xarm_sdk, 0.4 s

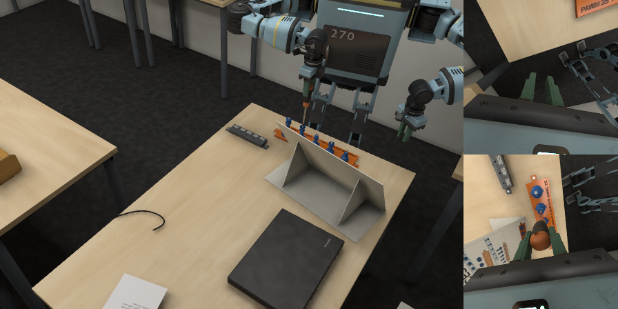R 368 -109 1002, 1 1 -100, -96 26 -1, 33. L 327 277 865, 0 0 -100, -71 -71 1, 21. Base. Camera 1688 98 1898, -67 -27 -69, -37 93 0
right.set_servo_cartesian([367.9, -109.3, 1001.6, -179.7, 0.5, -105.2])
right.set_gripper_position(252)
left.set_servo_cartesian([327.2, 276.8, 864.8, 179.6, 0.0, -45.0])
left.set_gripper_position(162)
base.move(0.0, 0.0, 0.0)

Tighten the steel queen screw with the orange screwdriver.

right.set_servo_cartesian([369.2, -110.4, 997.6, -180.4, 0.5, -160.0])
right.set_gripper_position(0)
left.set_servo_cartesian([327.8, 276.7, 864.8, 179.6, 0.0, -45.0])
base.move(-0.1, -0.1, 0.0)
